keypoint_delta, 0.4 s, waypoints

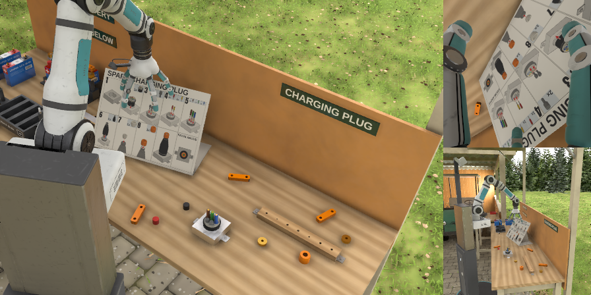R -215 936 1372, 0 100 0, 67 0 74, 158, tips 0 -90 147, 85 -27 147, 53 73 147, -53 72 147, -86 -28 147. Base. Camera 1207, 3 65 76, 100 -5 0

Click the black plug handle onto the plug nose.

R500500500500500500500500500t500500500i500500500m502501499r500500500l500500500 B505503502
